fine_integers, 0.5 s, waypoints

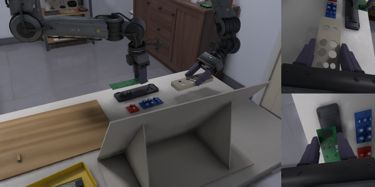R 256 41 826, 6 12 -99, 90 -43 0, 41. L 426 181 824, -33 -75 -57, -92 40 0, 55. Base. Camera 763 -655 1316, -49 68 -55, 80 60 3
25611,4117,82564,-25947,-16300,-1735,4142,42631,18146,82390,12379,-18868,6474,5541,0,0,0

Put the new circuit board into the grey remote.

27839,6359,80108,-25649,-16716,-1806,3767,42639,18147,82397,12447,-18949,6412,4544,2,-21,7
